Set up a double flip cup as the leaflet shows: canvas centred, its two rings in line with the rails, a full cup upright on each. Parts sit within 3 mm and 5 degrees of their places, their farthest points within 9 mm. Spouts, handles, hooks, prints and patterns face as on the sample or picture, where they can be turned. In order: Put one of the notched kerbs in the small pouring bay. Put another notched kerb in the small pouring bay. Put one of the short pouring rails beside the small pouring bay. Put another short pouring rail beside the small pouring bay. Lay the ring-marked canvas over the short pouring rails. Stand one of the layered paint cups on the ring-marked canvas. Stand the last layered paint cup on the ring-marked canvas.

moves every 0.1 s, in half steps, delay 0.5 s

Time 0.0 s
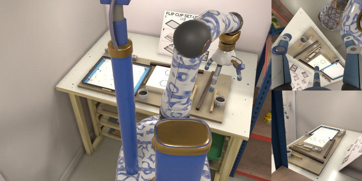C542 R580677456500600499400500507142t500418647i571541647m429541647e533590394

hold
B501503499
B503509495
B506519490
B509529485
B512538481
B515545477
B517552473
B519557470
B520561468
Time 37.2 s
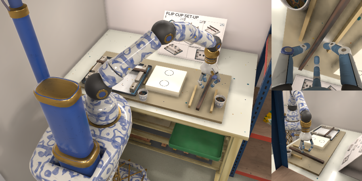C542 R586733510500600499411500545044t500470647i526515646m474515646e522632476

hold
hold
hold
Rt500506500i495498500m504497500
Rt500512500i490495500m509495500
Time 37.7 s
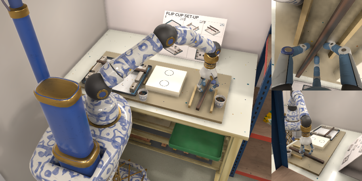C542 R586741511499600500411499546044t500470647i526515646m474515646e524637478

Rm510494500
Rt500503499i496498499m504498499
Rt500505498i493496497m507496497
Rt500505497i495496497m505496497
Rt500507498i495496498
Rt500506498i496496498m504497498
hold
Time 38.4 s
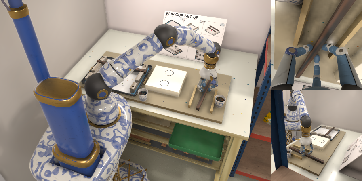C542 R586741511499600500411499546030t500478647i520512647m479512647e525637478

hold
R496486502
R490472502500502500500
R474456507500508500500
R453448510500516500500
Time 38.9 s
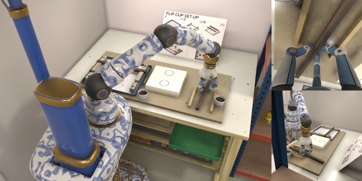C542 R586741511499600500411499546022t500480646i515510645m484510645e525637478

R428450518500524500500
R407458525500532500500
R396468526499536502500
R390474526500538503500
R389478528500538503500
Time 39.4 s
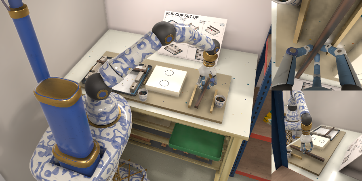C542 R583736511499600500412499548022t500480646i515510645m485510645e522632478

R390482526499538502500
R389486528499538502500
R388490530500538503500
R389494528500536503500
R389500528500536503500
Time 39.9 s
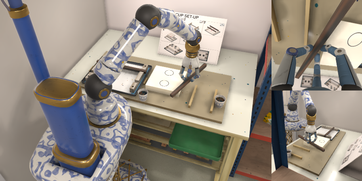C542 R560726517499600500429500570022t500480646i515510645m485510645e506615480

R388506530499538502500
R388508530499538502500
R388506530502538501500
R389506528502538501500
R388508527500538503500
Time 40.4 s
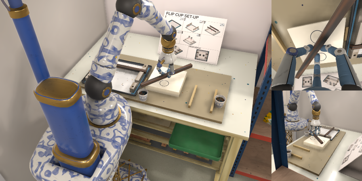C542 R534723523499600500454500589022t500480646i515510645m485510645e488604482

R388508527500538503500
R389506528500538503500e442498517
R389506528499538502500
R392508528499538502500
R400510524500536503500
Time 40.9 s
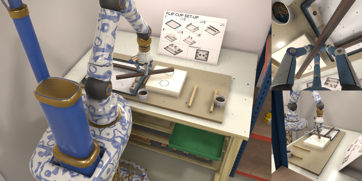C542 R505724530500600500486500599021t500480646i515510645m485510645e473600485

R419512519502528501500m502496499
R442516514502518501500
R468516507500510503500
R489512504m503497499
R499506502
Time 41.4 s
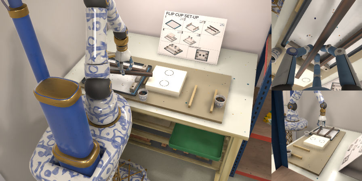C542 R476727537500600499520501598021t500480646i515510645m485510645e458600489

R500502500500500500500
hold
hold
R501502498498500499500
R501504498496500499500
